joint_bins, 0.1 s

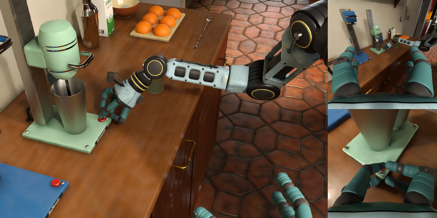R joints -10 28 38 89 51 -53 59, 463 -588 33, 75 -13 -65, -17 -99 0, 0, tips 2 1 132, 19 13 106, -19 13 106, -19 -13 106. L joints 32 35 -21 110 -65 63 -144, 454 37 345, 3 -100 -8, -100 -3 -7, 112, tips 19 66 131, 19 -66 131, -19 -66 131, -19 66 131. Torso joints 807. Camera 678 253 755, -34 -69 -64, -89 45 0

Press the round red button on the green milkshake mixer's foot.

125 129 132 138 128 121 134 0 128 128 128 128 128 128 128 128 128 128 128 128 127 128 128 129 128 128 128 255 128 128 128 128 128 128 128 128 128 128 128 128 128
